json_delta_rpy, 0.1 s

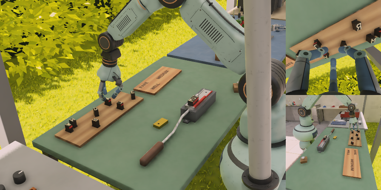R 592 -3 106, 20 0 -98, 82 55 16, 33, tips 0 -24 147, 21 12 147, -21 12 147. Base. Camera -230 879 745, 52 -71 -48, -82 -56 -5

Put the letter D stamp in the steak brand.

{"arm": {"position": {"x": 14.3, "y": 8.2, "z": -5.6}, "rotation": {"roll": -0.1, "pitch": 3.4, "yaw": -2.4}}}
